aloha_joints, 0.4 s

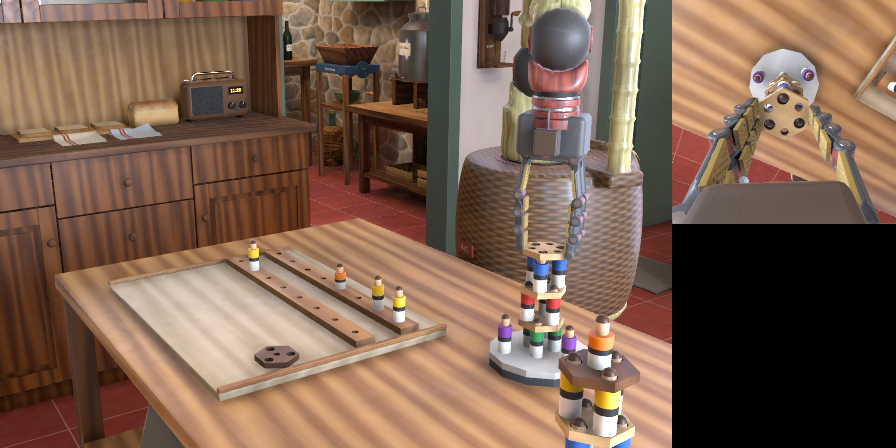R joints -59 21 28 80 0 51 16, 355 539 196, 0 0 -100, 69 -72 0, 57. Torso joints 268. Base. Camera 981 1478 537, -30 -91 -28, -95 32 -2
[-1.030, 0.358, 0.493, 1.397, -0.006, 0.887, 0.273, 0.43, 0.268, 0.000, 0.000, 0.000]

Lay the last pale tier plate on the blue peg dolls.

[-1.029, 0.365, 0.500, 1.399, -0.006, 0.871, 0.272, 0.36, 0.268, 0.000, 0.000, 0.000]
